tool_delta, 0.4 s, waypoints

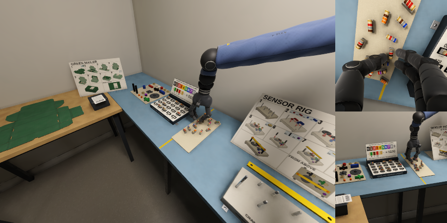R 196 482 544, 0 100 -1, -81 0 58, 16, tips 0 -20 177, 15 19 178, -15 19 178. Camera 541, 0 62 78, 100 0 0

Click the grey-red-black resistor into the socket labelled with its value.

R501501523500500499501t500500500i500499500m500500500
